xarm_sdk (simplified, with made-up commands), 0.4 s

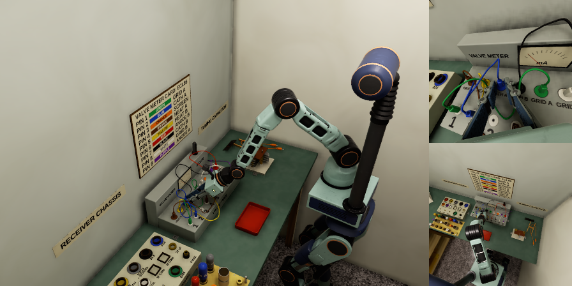R 566 378 100, 66 38 -65, 50 -87 -1, 23. Base. Camera -212 1305 1226, 47 -68 -56, -83 -56 0
arm.set_servo_cartesian([566.2, 378.5, 99.8, -179.3, -49.6, 29.4])
arm.set_gripper_position(141)
base.move(0.0, 0.0, 0.0)

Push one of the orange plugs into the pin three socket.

arm.set_servo_cartesian([540.2, 350.9, 159.6, -181.6, -44.1, 31.0])
base.move(0.1, 0.1, 0.0)
